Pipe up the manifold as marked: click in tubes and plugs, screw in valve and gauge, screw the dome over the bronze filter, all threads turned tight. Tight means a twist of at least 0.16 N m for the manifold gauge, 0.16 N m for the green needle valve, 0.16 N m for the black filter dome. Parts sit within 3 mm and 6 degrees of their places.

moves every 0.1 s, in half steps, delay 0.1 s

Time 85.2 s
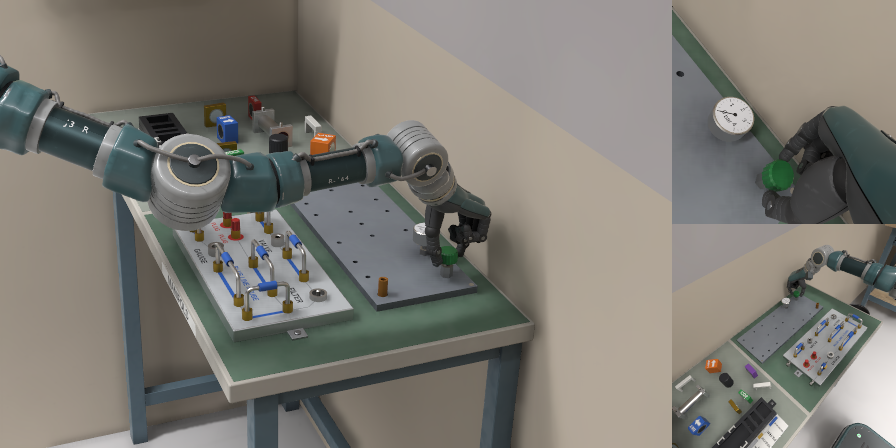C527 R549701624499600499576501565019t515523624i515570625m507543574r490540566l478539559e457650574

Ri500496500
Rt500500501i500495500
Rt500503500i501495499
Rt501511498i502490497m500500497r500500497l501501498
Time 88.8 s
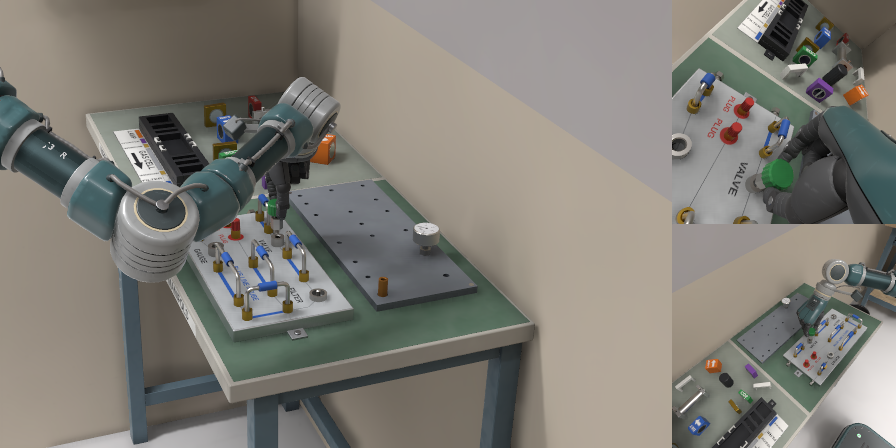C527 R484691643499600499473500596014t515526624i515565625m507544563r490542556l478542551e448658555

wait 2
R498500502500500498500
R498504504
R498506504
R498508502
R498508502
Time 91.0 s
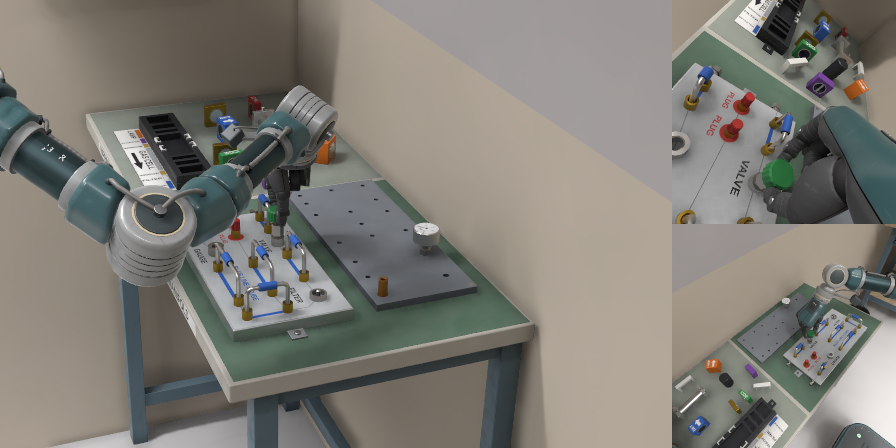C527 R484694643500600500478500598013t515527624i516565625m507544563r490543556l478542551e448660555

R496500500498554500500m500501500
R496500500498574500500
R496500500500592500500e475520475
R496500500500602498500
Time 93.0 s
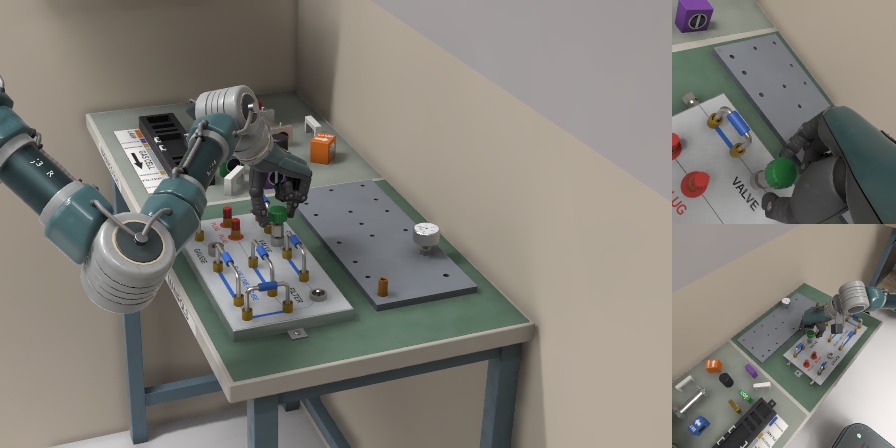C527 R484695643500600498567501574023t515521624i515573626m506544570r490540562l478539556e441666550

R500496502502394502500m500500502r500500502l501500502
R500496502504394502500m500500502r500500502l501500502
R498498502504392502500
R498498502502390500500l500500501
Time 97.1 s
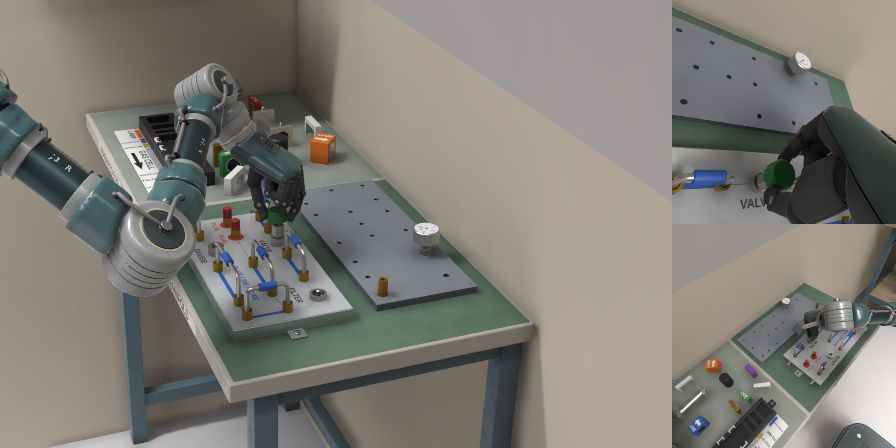C527 R484694643501600500599499485016t515526624i515567626m507545563r490542556l478542551e445671568

R498500500500400502500t501498500i500502500e493462408
R498498502500388500500t500495500i500505500m500499504r500498502l500499501
R498498502500386500500t499496500i500504500m500498507r500498506l501498505
R498498504502390500500t499498500i500502500m500498507l500499504e501446442
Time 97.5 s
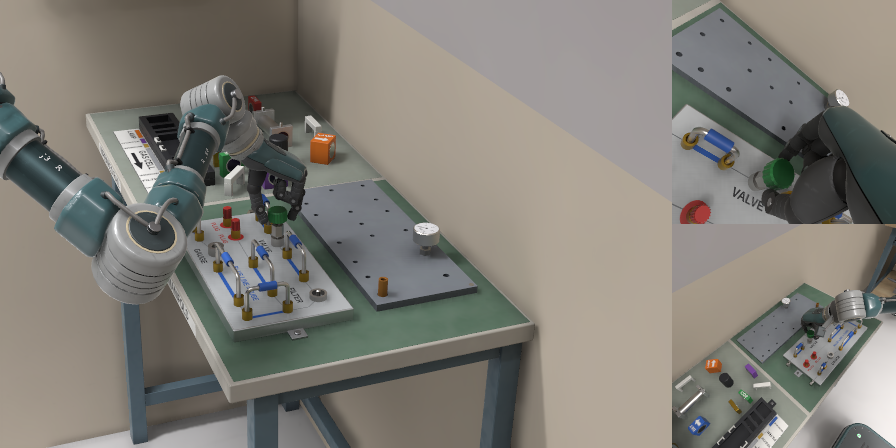C527 R484695643500600499590501544020t516523624i515570626m507545564r490542557l478542551e443665553

R498496504504396502500m500500506l500499502e515428458
R498496502504402502500m500501505r500500502l501498503e523426477
R500496500502406500500m500500502r500500502
R500496502502408500500m500500502r500500502
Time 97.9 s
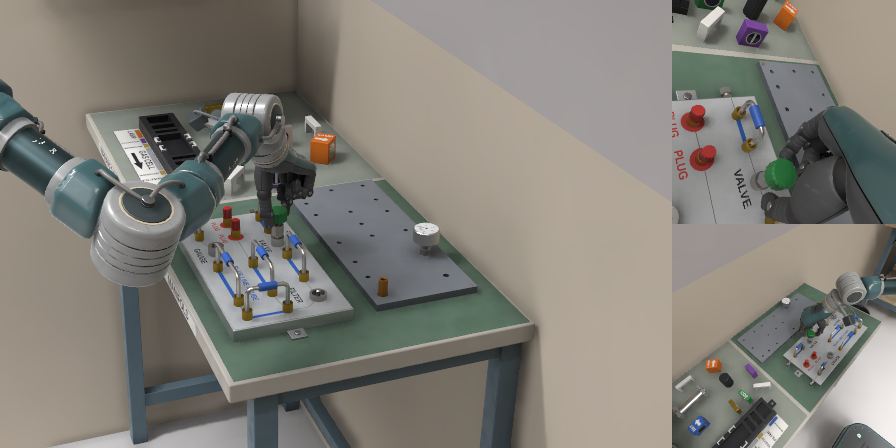C527 R484695643500600498536502593022t515521624i515573626m507543572r490540562l478539556e446652545

R498498502502404502500r500500502l500500501
R498498502502396502500r500500502
R498498502502388502500r500500502l500501501
R498496504500384500500e538486598
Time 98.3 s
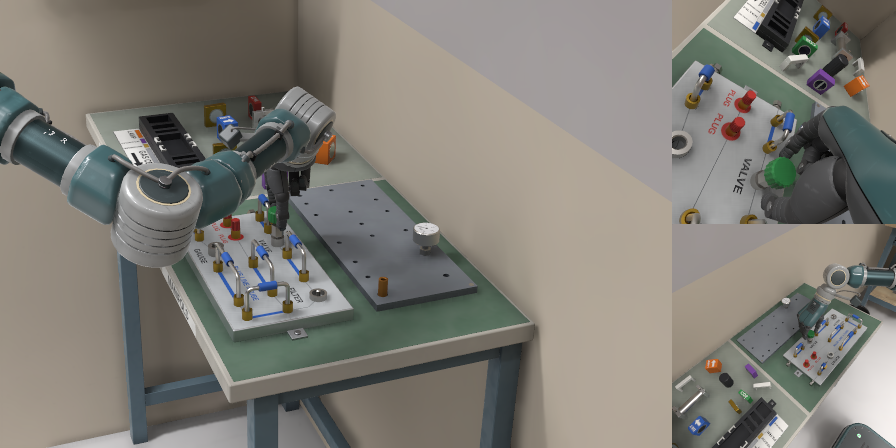C527 R484695643500600499468501595022t515521624i515573626m507543574r490540565l479538558e451651553

R498498504500388500500t500505500i500495500l500501501e536474601
R498498502500400500500i500494500
R498498500500424500500t500505500i500494500
R498498500498460500500t500505500i500494500
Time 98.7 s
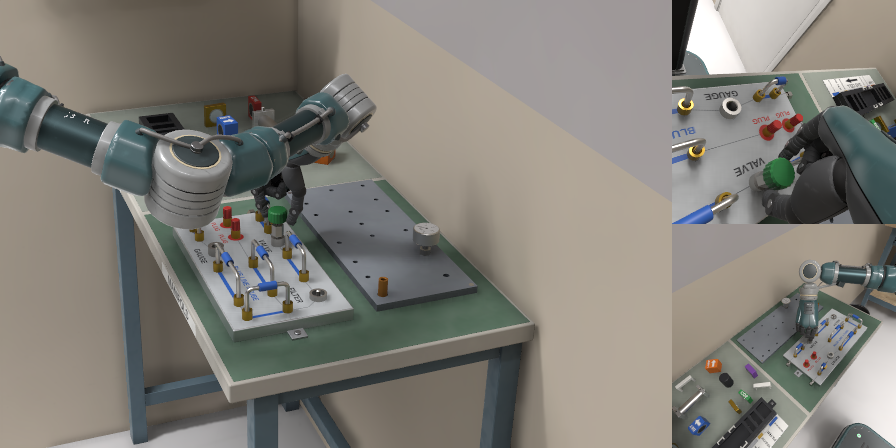C527 R484695643500600500410500544017t515524624i515569626m507543574r490540566l479539559e458647573

Rt500503499i501495499
R498498498t501512497i503486496m500500498r500500498l500500499
Rt502521493i504477492m500500497r500500497l501500497
R498498500500512500500t503528490i505470488m500500497r500500497
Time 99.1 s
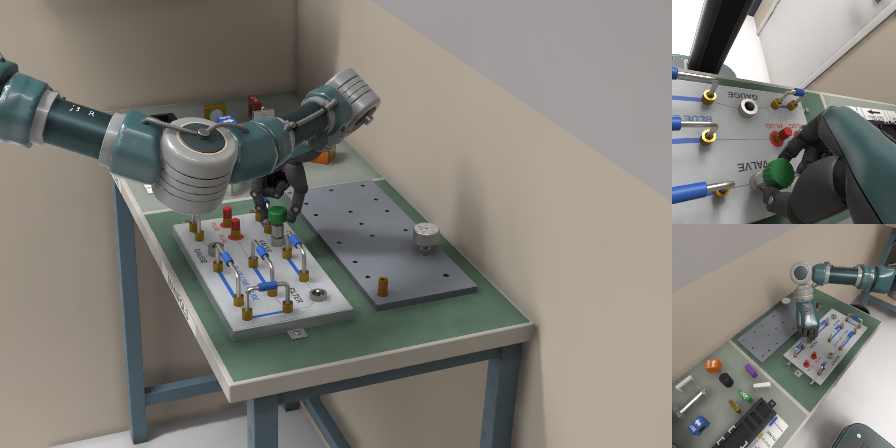C527 R484695643500600500404500527014t515527624i515567626m507543574r490540566l478539559e459646578

R498498500500542498500m500500497r500500497l501501497
R498498498500574498500t503528490i505470488m500500497r500500497e487508430
R498500498498600498500m500500497r500500497l500500498
R498500500500612500500t505528490m500500497r500500497l500500498
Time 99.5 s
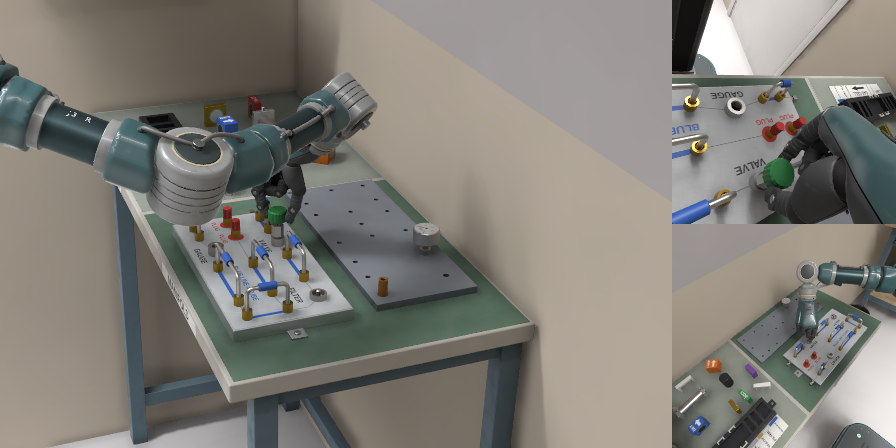C527 R484695643500600500415500552012t514528624i515566626m507543569r490540562l479540555e457647570

R498500500500616498500
R498500500500614498500m500500497r500501497l500501498e467494411
R496498500500606498500
R496498500502598498500t507528489m500500497l500501498
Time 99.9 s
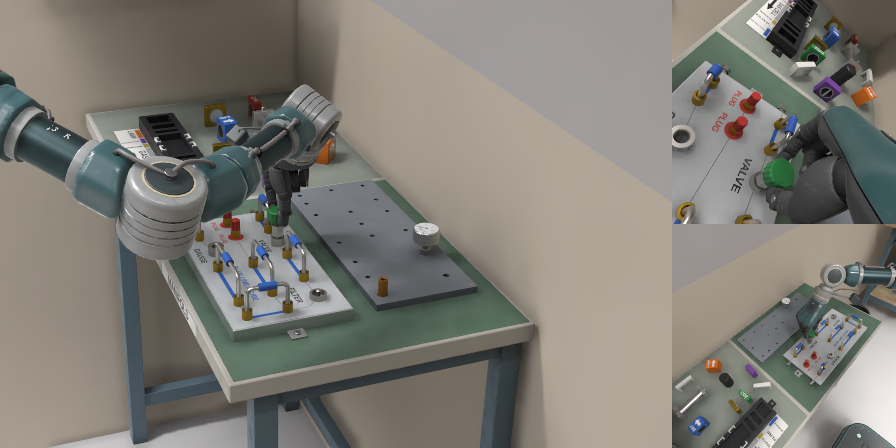C527 R484695643500600499478501598012t513528624i517566626m507544566r490540559l479540553e451648551

R496500500502594498500m500501498r499501499e473524470
R496498501500594498500
R496498501500596498500
R496498503500600498500r500502499
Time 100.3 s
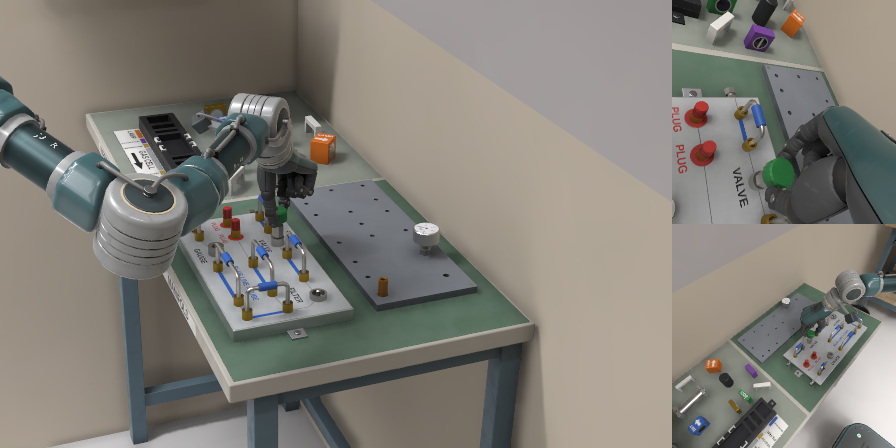C527 R484695643500600499545501589012t514528624i517566626m507544563r490541557l478541551e446651544

R496498503500606498500
R496498503500612498500
R498498504500612498500t504521494i502479493
R498498504500602498500t501506499i500494499
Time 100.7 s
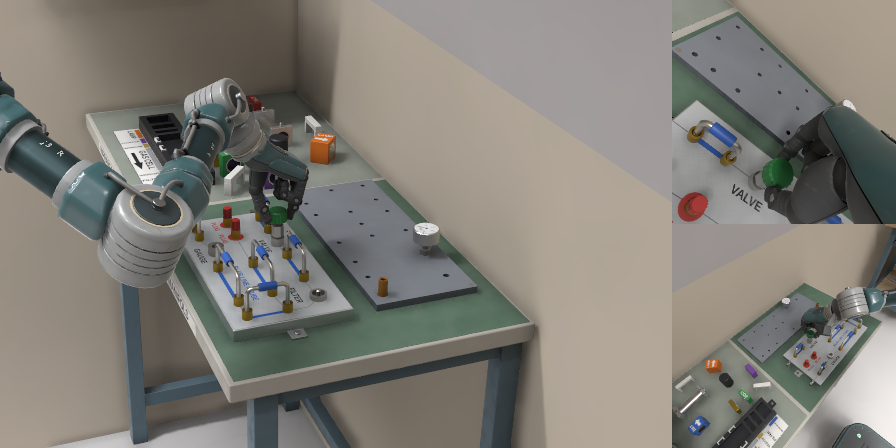C527 R484695642500600500594500535013t515528624i517566626m507544563r490543556l478541551e447658552

R498498504498576498500t500499500i500501500r500499500
R498498504498514500500i501502500
R498498502500450500500t502499500i501502500
R498498498500408500500t501499500i501502500
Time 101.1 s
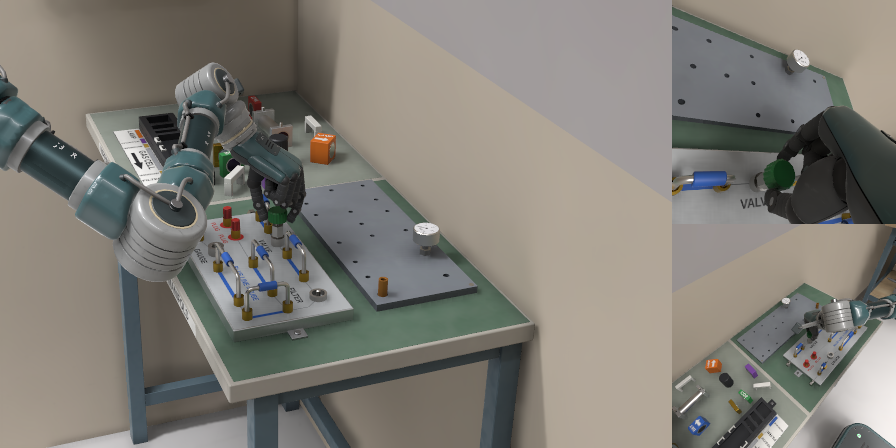C527 R484695643500600500599500489016t514525624i516568626m507544563r490542556l478541551e449664565

R496498498500392500500t500495500i500505500m500499502r500499502l500499501e487454410
R496498501500388500500i499504500m500499506r500499504l500499503
R498498504502390500500t500497500l500499503e493448441
R500498504502396500500i498500500m499500506r500499506l501499506
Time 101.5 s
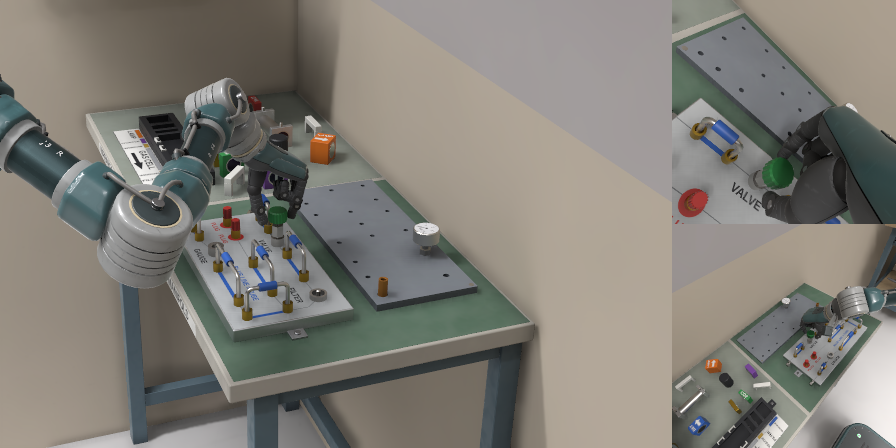C527 R484695642500600498583501556022t515521624i517572626m507543566r490541558l478541552e446656548

R500498502502402502500t500501500m499500505l501499504
R498498502502406502500m500500504r500500504l500500503
R498498502502408502500r500500502l500500502
R498498502502406500500m500501502r500500502
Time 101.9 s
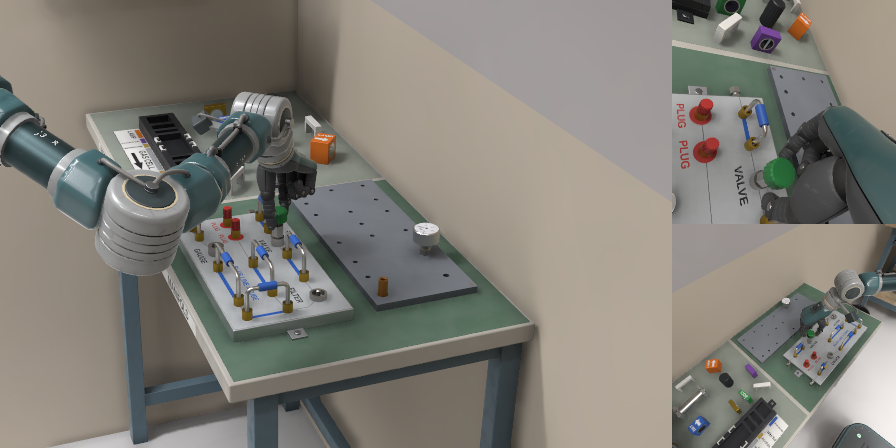C527 R484695643500600498525502597022t515521624i515573626m506543573r490540564l479539558e447649545

R498498502502396500500
R498498502502388502500m500500501
R498498504500384502500
R496498503500386500500t500503500i500495499e536480601
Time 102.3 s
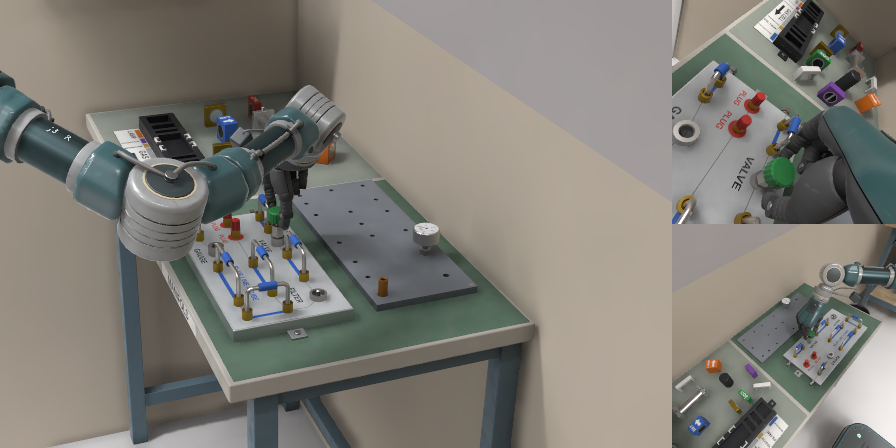C527 R484695643500600499454501589022t515521624i515573626m506544574r490540566l478539559e453650556

R496498501500398500500t500505500i500493499
R496496500498414500500t500505500i500494500
R496498500498448500500t500504500i500501500
Rt500499500i500499500
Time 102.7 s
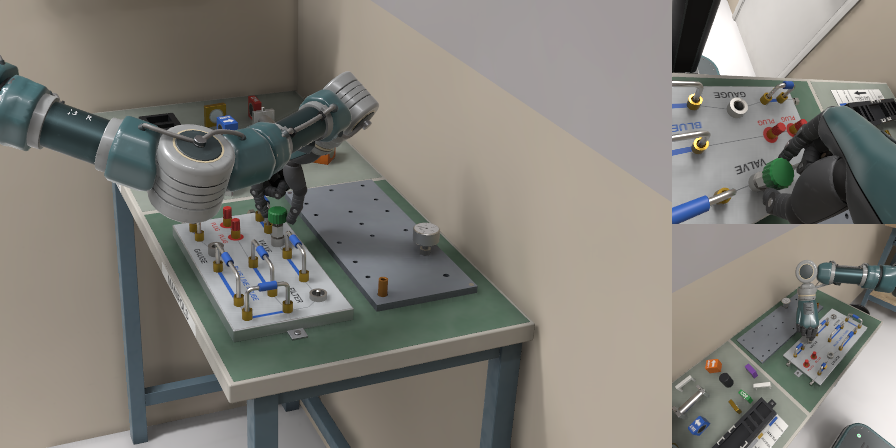C527 R484694643500600500406500535016t515525624i515568626m506543574r490540566l478539559e458646575

Rt501511497i502488497m500500499r500500499l501500499
Rt502521493i504477493m500500497r500500497l501500497
R498500500500506500500t503529489i505471488
R498500500500532500500m500500497r500500497l500500497e498498471
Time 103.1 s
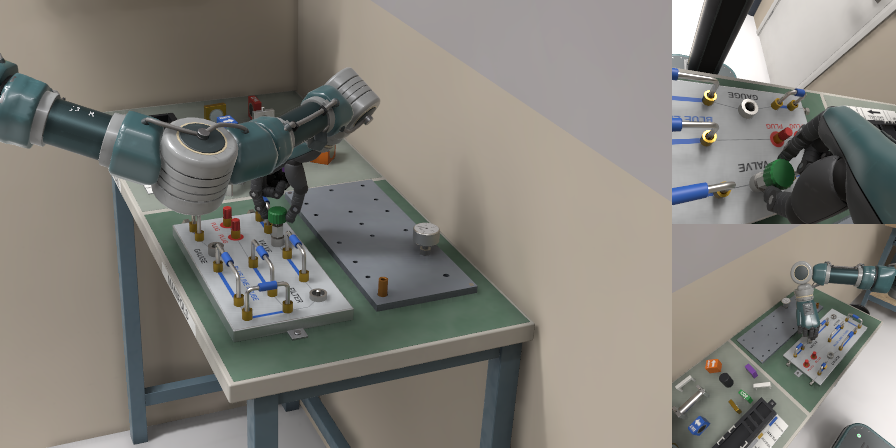C527 R484694643500600500404500527013t515527624i516567625m507543573r490540565l479539558e459646577

R498500500500564498500t503527490i504471488m500500497r500500497
R498500500498592498500i504472489m500500497r500500497l501501498
R498500500500608498500m500500497r500500497l501501498
R498500500500616498500
